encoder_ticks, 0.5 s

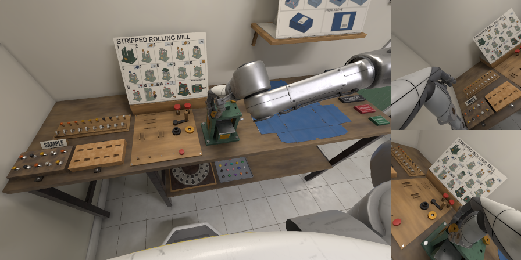R joints 81 71 -93 141 40 -62 86, 535 -154 177, -1 0 -100, 95 31 -1, 16, tips 16 35 134, 26 68 135, 7 68 135, -11 46 60. L joints -2 89 48 122 95 -97 32, 434 516 446, 0 0 -100, -100 0 0, 104, tips 9 10 133, 25 -112 135, 6 -113 135, -11 -113 131. Torso joints 718. Base. Head -9 51. Camera 128 -11 602, 61 -10 -78, -16 -99 0
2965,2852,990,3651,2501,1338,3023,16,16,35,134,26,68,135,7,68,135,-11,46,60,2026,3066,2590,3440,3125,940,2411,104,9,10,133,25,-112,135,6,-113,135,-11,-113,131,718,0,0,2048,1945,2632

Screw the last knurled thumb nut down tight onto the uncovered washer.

2981,2756,1010,3664,2547,1058,3352,2,15,58,126,24,57,132,6,59,131,-11,47,60,2027,3069,2589,3438,3127,941,2412,104,9,10,133,25,-112,135,6,-113,135,-11,-113,131,716,0,0,2048,1945,2632
